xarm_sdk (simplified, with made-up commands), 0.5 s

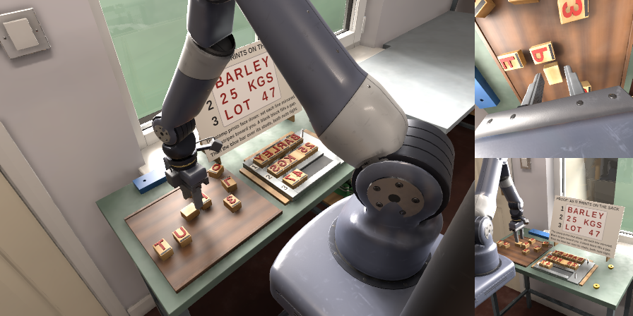R 461 142 63, 0 0 -100, -100 -6 0, 39. Base. Camera -56 364 621, 63 -46 -63, -64 -77 -8
arm.set_servo_cartesian([461.4, 141.8, 62.6, -179.9, -0.2, -86.5])
arm.set_gripper_position(301)
base.move(0.0, 0.0, 0.0)

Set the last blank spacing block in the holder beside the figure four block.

arm.set_servo_cartesian([467.0, 155.0, 55.9, -179.8, 0.3, -86.2])
base.move(0.0, -0.1, 0.0)
